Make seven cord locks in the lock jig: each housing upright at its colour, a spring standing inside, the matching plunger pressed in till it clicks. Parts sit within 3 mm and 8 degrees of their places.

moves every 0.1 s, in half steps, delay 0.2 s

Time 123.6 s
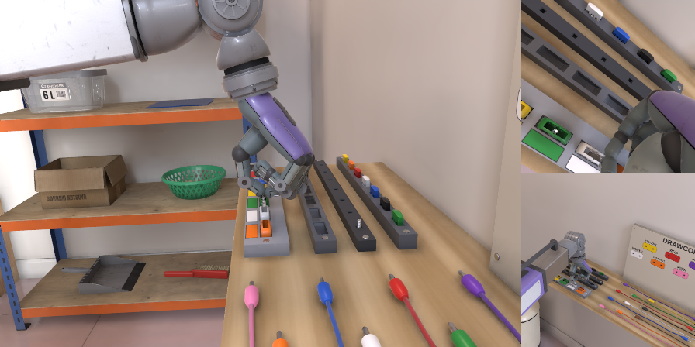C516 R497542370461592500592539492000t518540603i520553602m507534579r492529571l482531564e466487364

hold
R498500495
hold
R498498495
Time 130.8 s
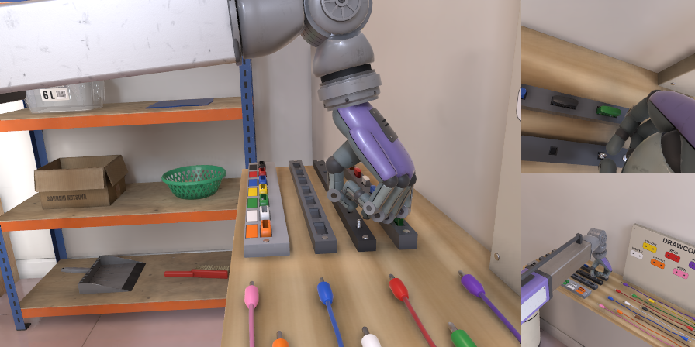C516 R524545360464592516581539456000t518538603i519559604m506536586r491531578l481532570e492489359

R498504499
hold
hold
hold
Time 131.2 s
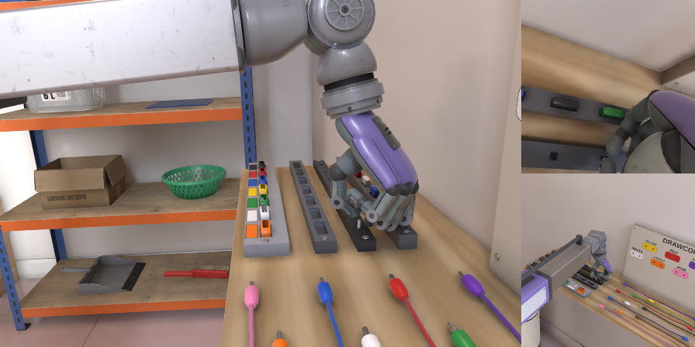C516 R524547360464592516581539456000t518538603i519559604m506536586r491531578l481532570e493491359

Rt500503500i501497499
Rt500504501i501496499
Ri501496499
Ri500496499
Rt500498500i500499500
Rt500498499m500499498r500499498l501500499
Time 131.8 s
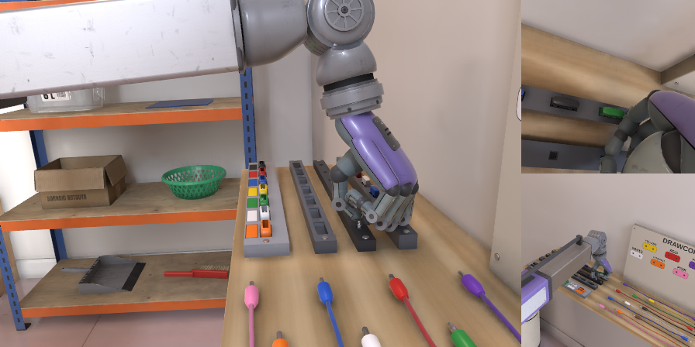C516 R524547360464592516581539456000t518541604i520555603m506536586r491531578l481532570e493491359

Rt500500499i500499499m500498497r500499496l501499498
Rm500498496l501499497
Rr500499496
Rl501500498
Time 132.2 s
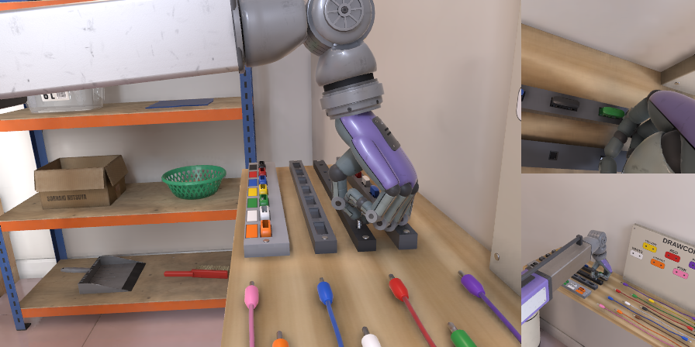C516 R524547360464592516581539456000t518540604i520554603m506536585r491531577l482532569e493491359

Ri500499500m500500499
Rt500501499m500500498r500500498
Rt500502499i500498499m500499497r500500497l501500499
Rm500499496r500500497l501500498
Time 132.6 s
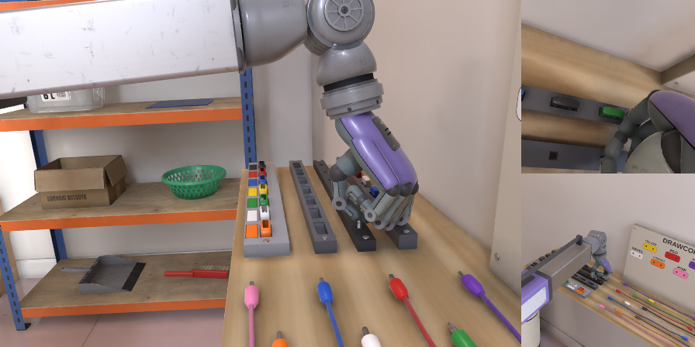C516 R524547360464592516581539456000t518540604i520553602m506535582r492530574l482531566e493491359

Rt500503499r500499496l501500497
Rm500499497
Rr500500497
Rl501500499
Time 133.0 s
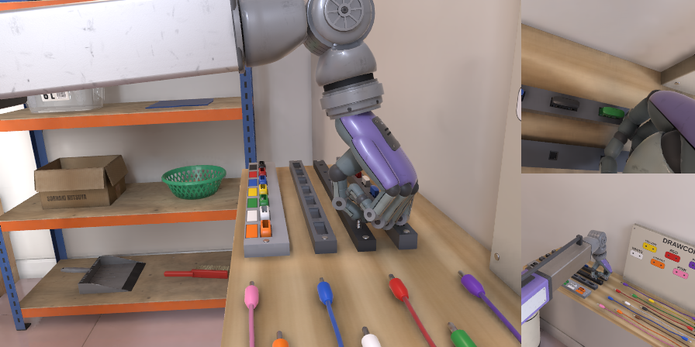C516 R524547360464592516581539456000t518540604i520553602m506534579r492530571l482531564e493491359

R498494499m500500499r500500498
R498490499
hold
hold
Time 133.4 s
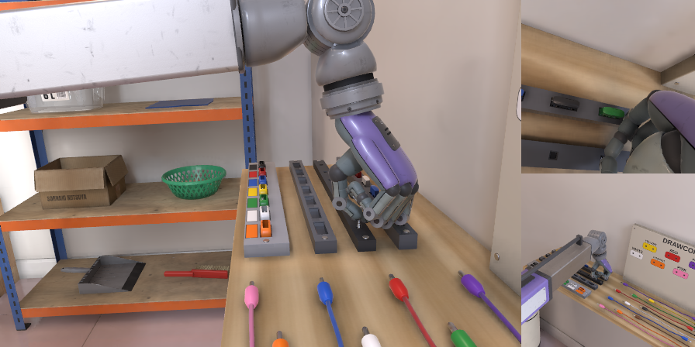C516 R524546360464592516581539456000t518541604i520553602m506533577r492530569l482531562e493491359

hold
R498492499
R496488498
R492482498
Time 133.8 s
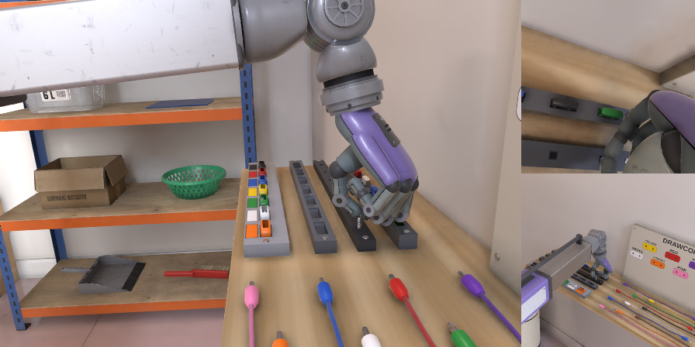C516 R524546360464592516581539456000t518541604i520553602m506533576r492529569l482531562e493490359

R483480498500498500500
R456478497500484500500
R426478495500470500500
R403486492500462500500
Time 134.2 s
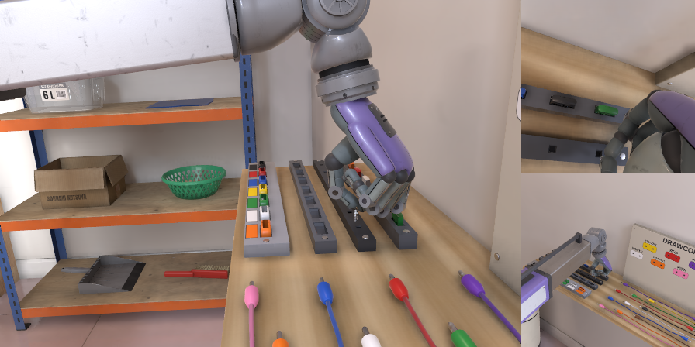C516 R522543360464592515582539457000t518541604i520553602m506533576r492529569l482531562e491488359

R397494494502460501500
R408500495502458501500
R428500496500462500500
R457500496500476500500
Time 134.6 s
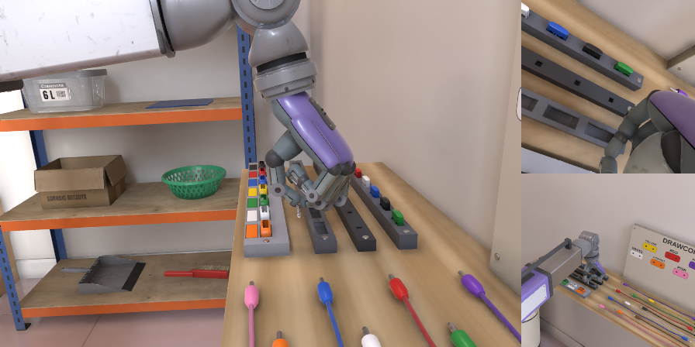C516 R504541358461592506590539479000t518541604i520553602m506533576r492529569l482531562e475486356

R483500498
R496500498502498501500
hold
hold
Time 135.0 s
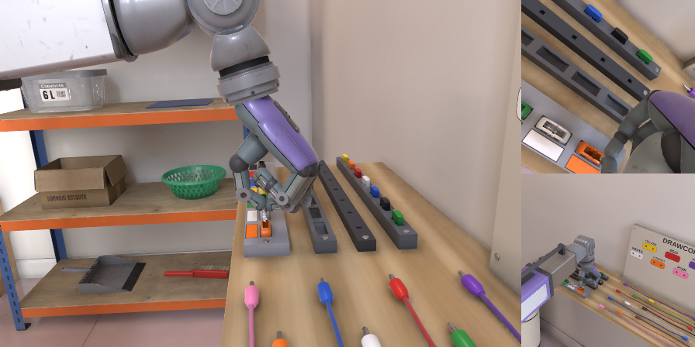C516 R497541358461592500592539492000t518541604i520553602m506533576r492529569l482531562e465487354

R500502500
R500506500
R499508497
R498506495
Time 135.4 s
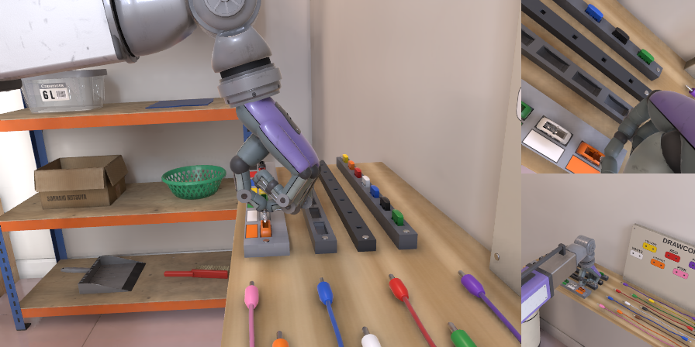C516 R497542358461592500592539493000t518541604i520553602m506533576r492529569l482531562e465487354

hold
R498500495
hold
R498498495
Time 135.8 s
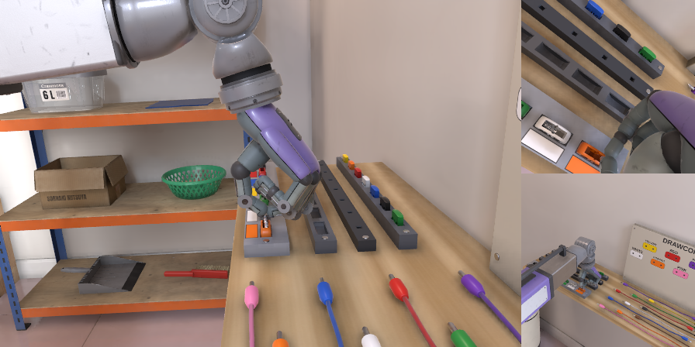C516 R497543357461592501592539493000t518541604i520553602m506533576r492529569l482531562e466488354

hold
hold
hold
R499500506
R498500512
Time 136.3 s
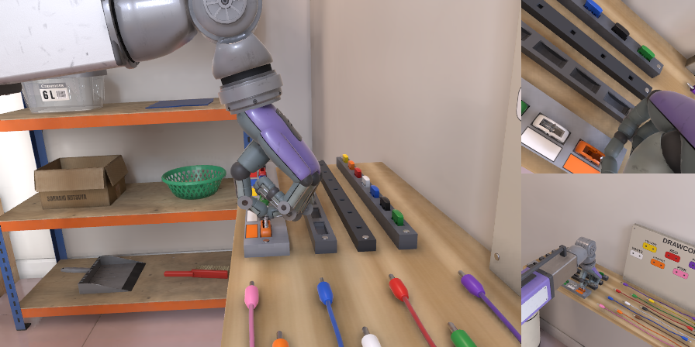C516 R497543357461592501592539493000t518541604i520553602m506533576r492529569l482531562e466488353

R498502512
R499504506
R499506502
R497504501
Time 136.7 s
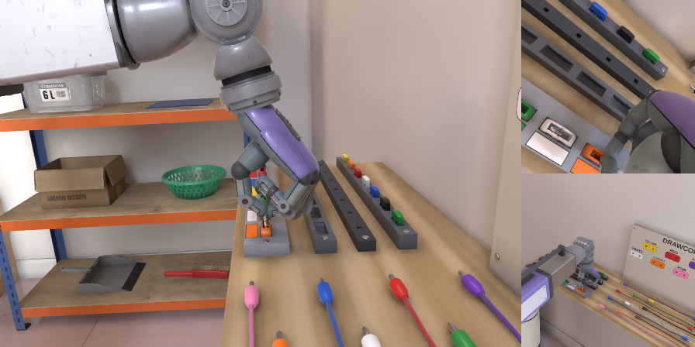C516 R497543359461592500592539493000t518541604i520553602m506533576r492529569l482531562e466488355

R498504499
hold
hold
hold
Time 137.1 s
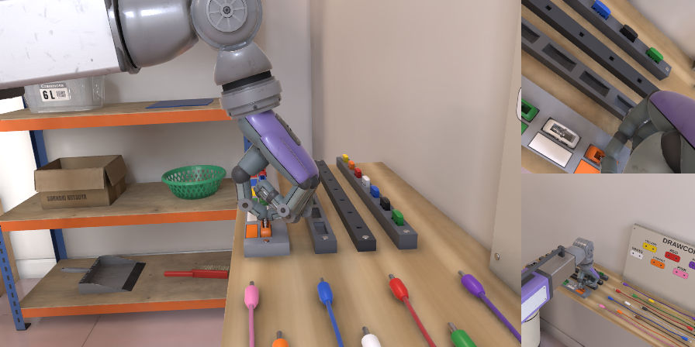C516 R497545359461592500592539493000t518541604i520553602m506533576r492529569l482531562e465490355

hold
Rt500501499i500499499
Rt500501500i500501500r500500501l500501500
Rt500499500r500500501l500500501
Rt500496500i499505501m500501503r500501503l500500504
Ri499504501r499501504l500500505
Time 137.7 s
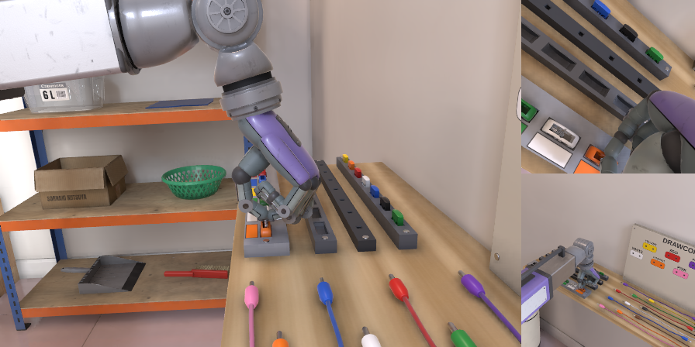C516 R497545359461592500592539493000t517541604i520553602m506533576r492529569l482531562e466490355

Rt500498500m500501503r499502505l500501504
Rm500501503r499501503
Rm500501503r500501503l500501502
Rm500501503l500501502
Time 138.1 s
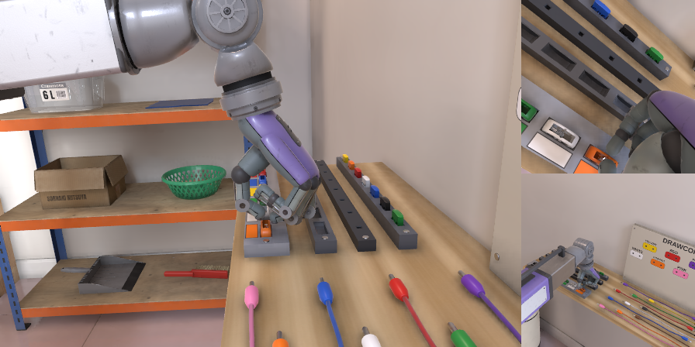C516 R497545359461592500592539493000t517537604i519558603m507534579r492530573l482531566e466490355

Rm500501503r500500502
Rm500501503r500500502l501500503
Rm500501503
hold
Rm500501502l500500501
R498492499
R498486495
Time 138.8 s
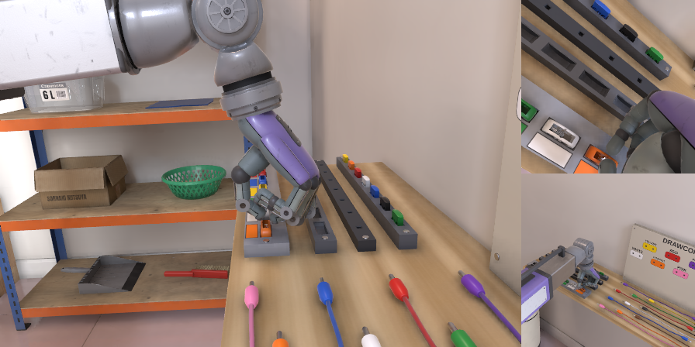C516 R497545359461592500592539493000t517538604i519558603m507536585r491531578l482532570e466490355

R505480478
R511480461
R509486466
hold
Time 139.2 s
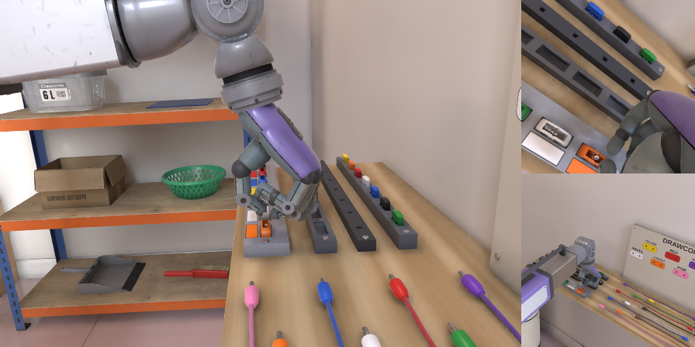C516 R498542357461592501592539493000t517538604i519558603m507537586r491531578l482532570e466488354

hold
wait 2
R499498497
Re500498500
Re500498500
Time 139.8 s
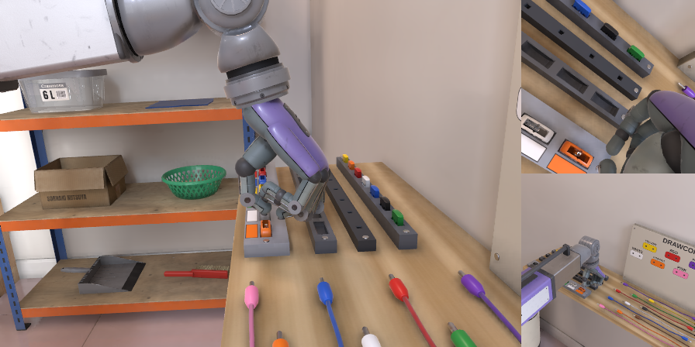C516 R499541354461592501592539493000t517538604i519558603m507537586r491531578l482532570e467487351

Re502498501
R498500499e499498502
Re499496502
Re499496502
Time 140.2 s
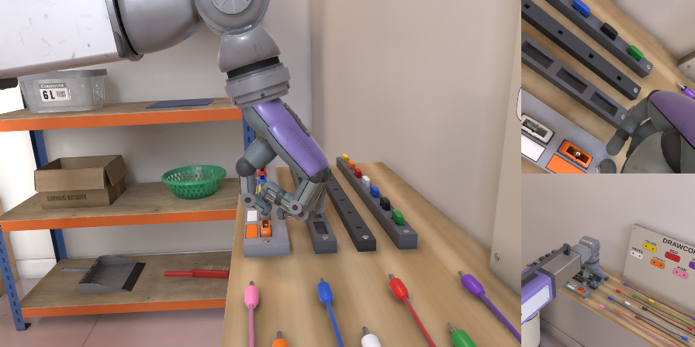C516 R499541354461592500592539493000t517538604i519558603m507537586r491531578l482532570e467486351

Re499494502
R498500499e499494502
Re499494502
Re499494502
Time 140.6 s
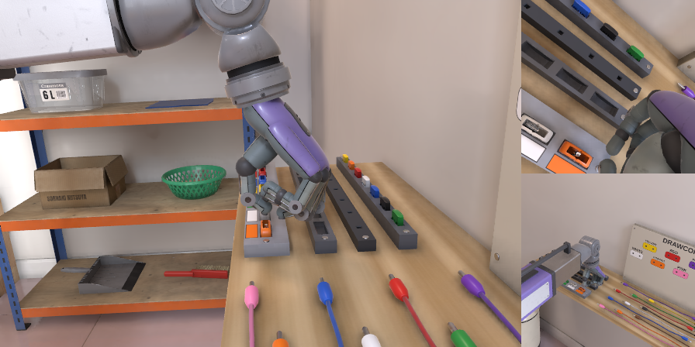C516 R499541354461592500592539493000t517538604i519558603m507537586r491531578l482532570e467485351

Re499494502
Re500494500
Re500492500
Re500492500
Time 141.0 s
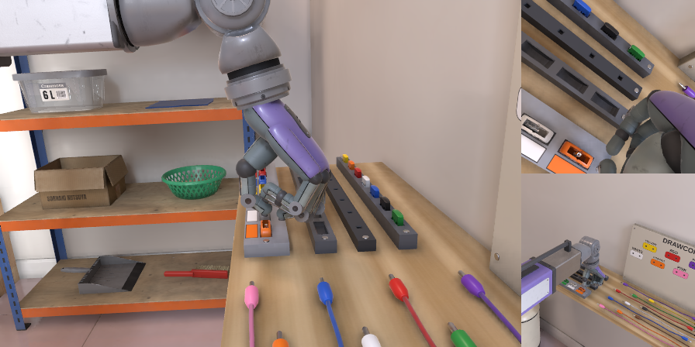C516 R499542354461592500592539493000t517538604i519558603m507537586r491531578l482532570e467484351

Re500492500
Re500492500
Re500492500
Re500492500
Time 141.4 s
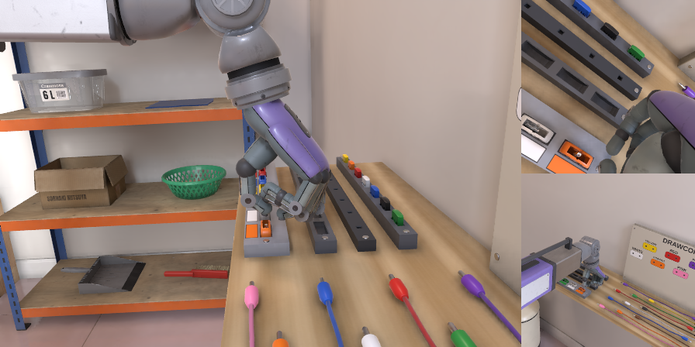C516 R499541354461592500592539493000t517538604i519558603m507537586r491531578l482532570e467483351

Re500492500
Re500492500
Re500492500
R498496499e500492500
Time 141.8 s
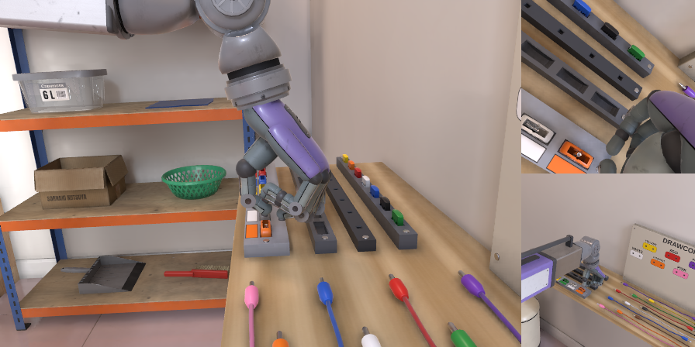C516 R499542354461592501592539493000t517538604i519558603m507537586r491531578l482532570e468481351

Re500492500
Re500494500
Re500494500
hold
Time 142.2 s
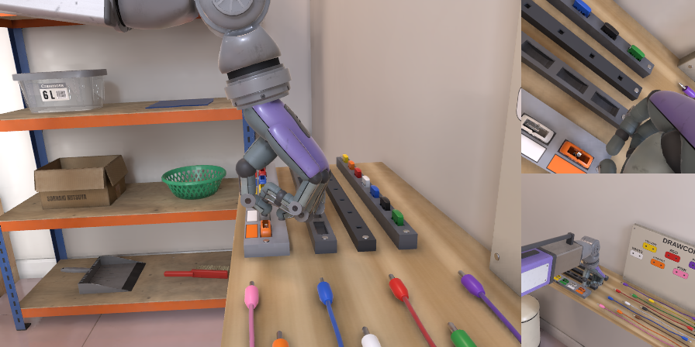C516 R499542354461592501592539493000t517538604i519558603m507537586r491531578l482532570e468480351

R499496497e500496500
hold
hold
hold
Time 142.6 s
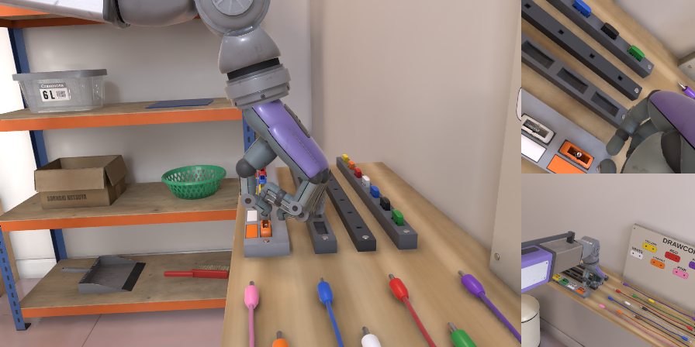C516 R499542354461592500592539493000t517538604i519558603m507537586r491531578l482532570e468479351

hold
R498496499t500499500i500501500
R498492499t500496500i499504501
R497490501498500499500t500494502i499506502
R496492507486496497500i499505501
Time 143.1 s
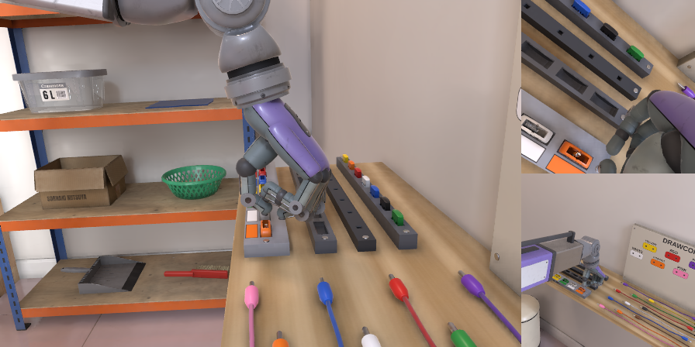C516 R499541354461592500592539493000t517537604i519558603m507537586r491531578l482532570e468479351

R495494513472492492500t500497500
R494496520464490490500
R494498520461490489500
R496500521461490489500
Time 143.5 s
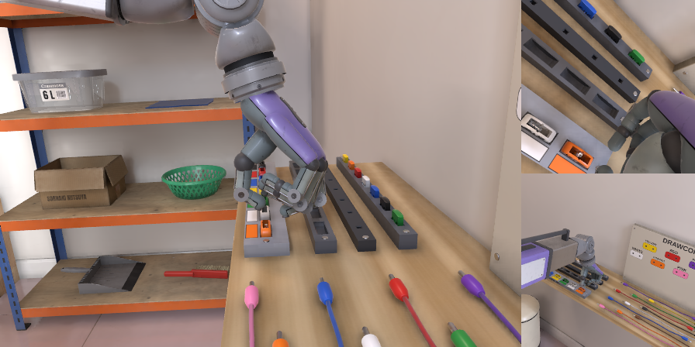C516 R499540355464593488593535491004t518532605i518564605m507537586r491531578l482532570e466478356

R496500521463490490500
R496500521462490491500
R494498520462490491500
R494500520463490490500
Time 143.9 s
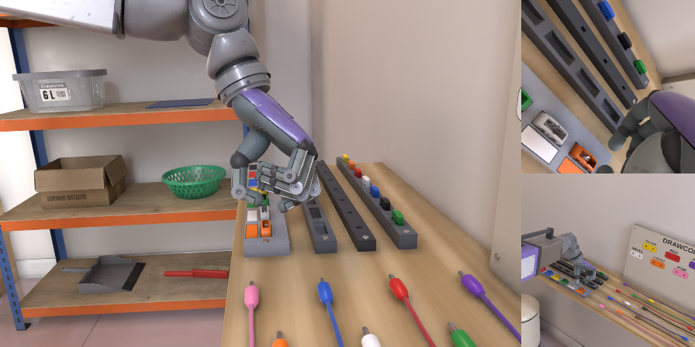C516 R498540359472589462596526490004t518532604i518564605m507537586r491531578l482532570e462481370

R494500520463490490500
R494500520463490490500
R494500520463490492500
R494500520462490491500
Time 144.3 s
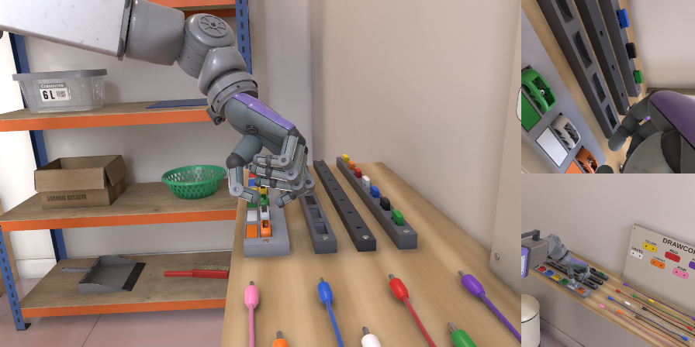C516 R498540362482577439598516491004t518532604i518564605m507537586r491531578l482532570e457486383

R496500521462490491500
R496500521463490490500
R496500521463490490500
R494500520463490490500
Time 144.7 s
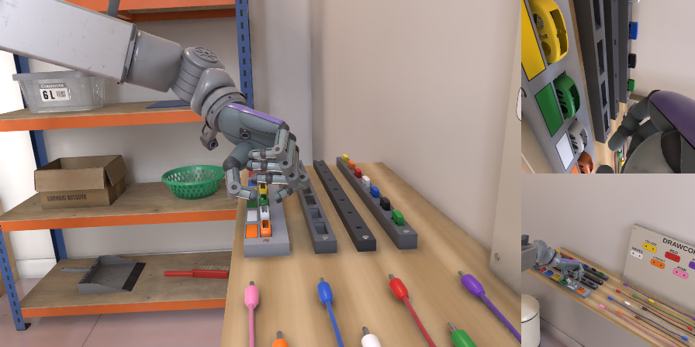C516 R498540365491560420600508495004t518532604i518564605m507537586r491531578l482532570e453495393

R494502520466490491500
R496502512478494495500
R498502504
R498500499
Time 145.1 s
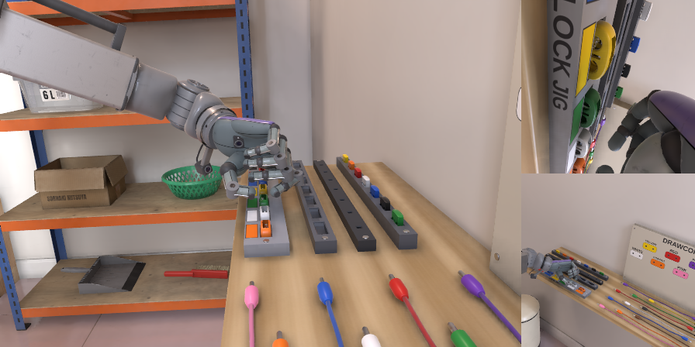C516 R497540369500540408600500500004t518532604i518564605m507537586r491531578l482532570e449505402

R498500499
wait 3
R499510497
R501522498
R501520498
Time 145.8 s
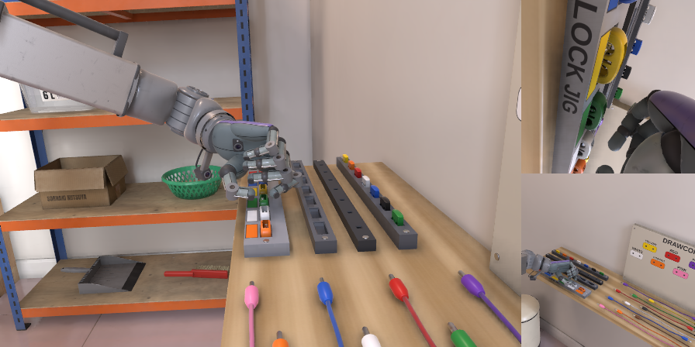C516 R497540369500538407600500501004t518532604i518564605m507537586r491531578l482532570e449507403

hold
hold
hold
R498500499
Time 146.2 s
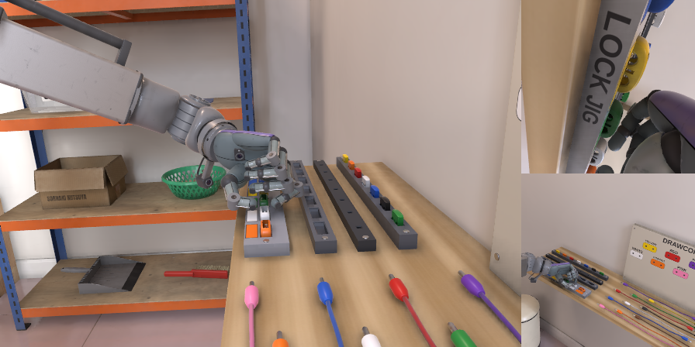C516 R497543369500538407600500501004t518532604i518564605m507537586r491531578l482532570e449510403

R498502499
R498504499
R499504497
R501504498
R500504500
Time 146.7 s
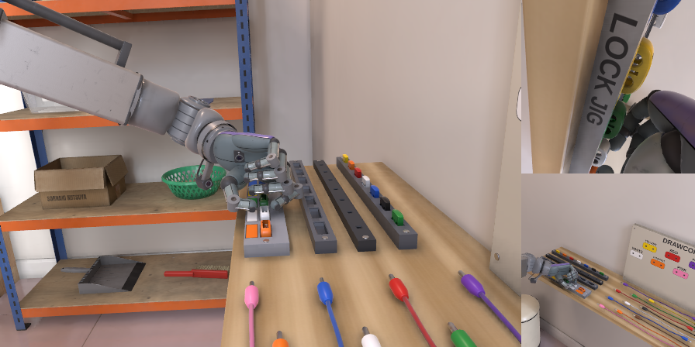C516 R497544369500538407600500501004t518532604i518564605m507537586r491531578l482532570e449510403

R498502499
hold
hold
hold
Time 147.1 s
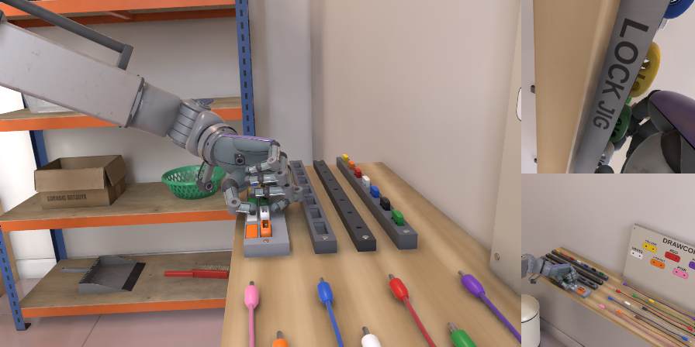C516 R497545369500538407600500501004t518532604i518564605m507537586r491531578l482532570e449511403

Rt500503500i500497500
Rt500505500i501496500
Ri501495499
Ri501495499
Rt500502500i500499500
Rt500499499i500498499m500499500r500500499
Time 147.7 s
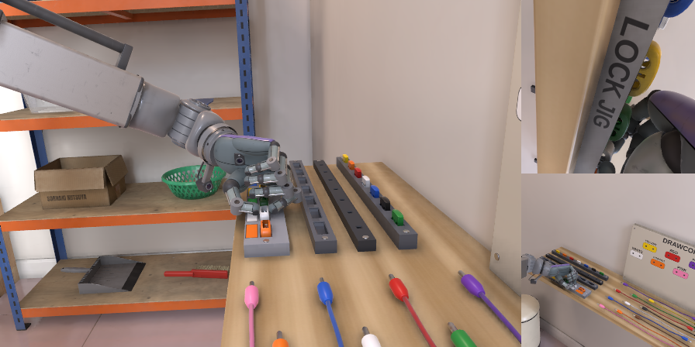C516 R497545369500538407600500501000t518536604i519560604m507537586r491531578l482532570e449511403

Rt501501497i501496497m500498496r500499496l501500497
Rt501502497i501495497l502499496
Rt500504498i501495497m500498496r500499496
Rm500498496r500499496l502499496
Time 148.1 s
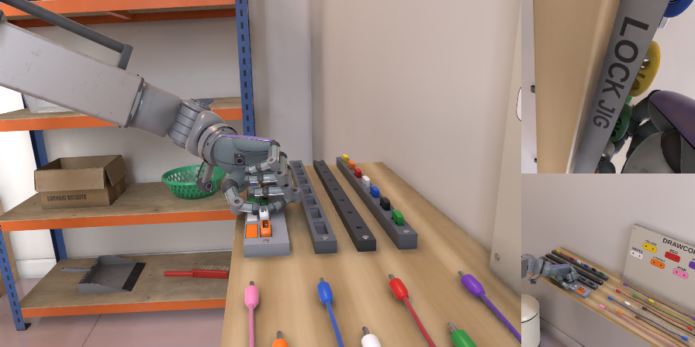C516 R497545369500538407600500501000t518535603i519559604m507536585r492531577l482532568e449511403

Ri501495498m500498496r500499496l501499496
Rm500499496r500499496
Rm500499496r500499496l501499496
Rm500499496r500499496
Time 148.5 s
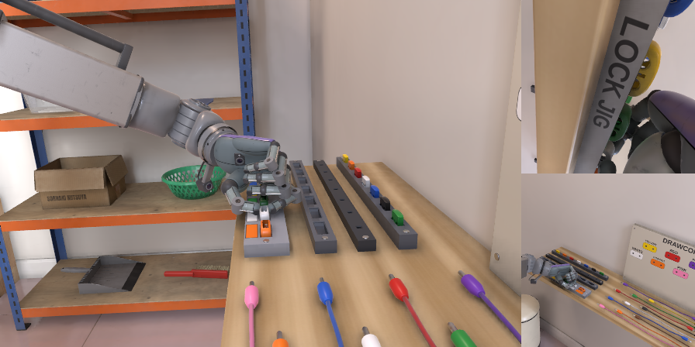C516 R497545369500538407600500500000t518536603i519559604m507533580r492530572l484531563e449511403

R498496499m500499496r500499496l501500497
R498488499m500499496r500499496
R498482499
R498480499m500500497r500500496l500501499
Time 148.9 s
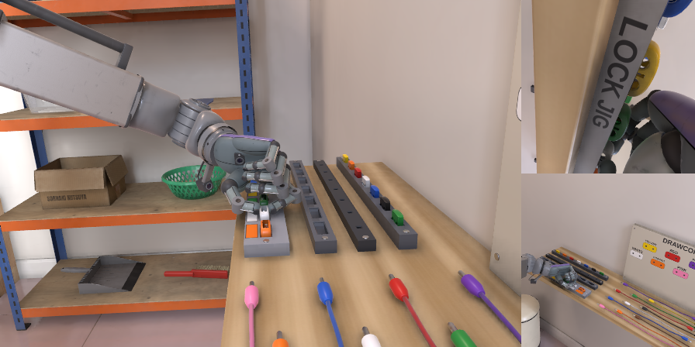C516 R497545369500538407600500500000t518537603i519559604m507532576r492529569l484530560e449511403

R498476499
R499468497
R499470497m500500498r500500497l500501500
R499480497
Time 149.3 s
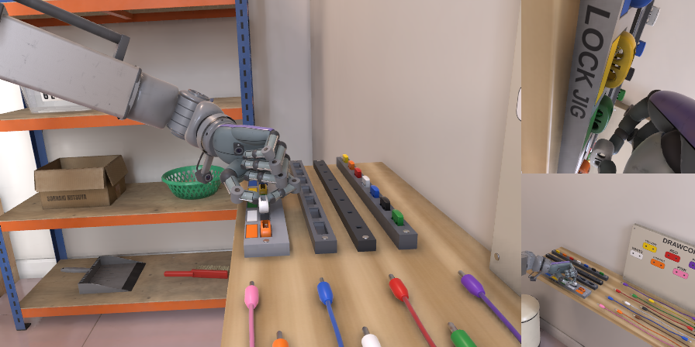C516 R497541369500538407600500501000t518537603i519559604m507532572r492528566l483531557e449508403

hold
R498498499
hold
hold
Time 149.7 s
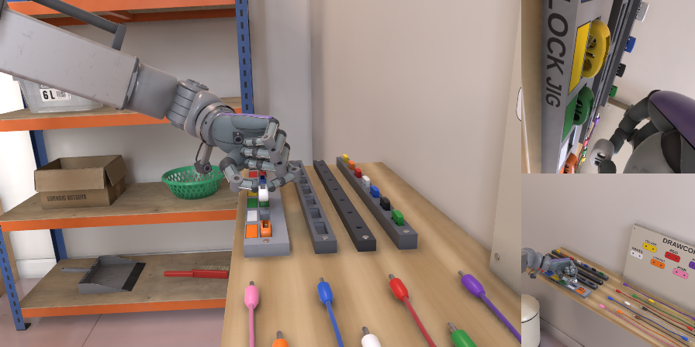C516 R497537369500538407600500501000t518537603i519559604m507532570r492528564l483531557e449504403

hold
R507496490514500498500
R516494481528500499500
R522494475536500501500
